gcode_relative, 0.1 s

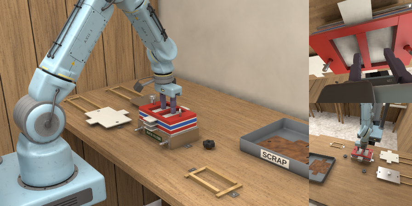R 518 69 110, 0 0 -100, 0 -100 0, 44. Base. Camera -273 -1059 634, 52 78 -35, 82 -57 -5

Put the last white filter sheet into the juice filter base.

G91 G1 X-9.0 Y15.8 Z3.3
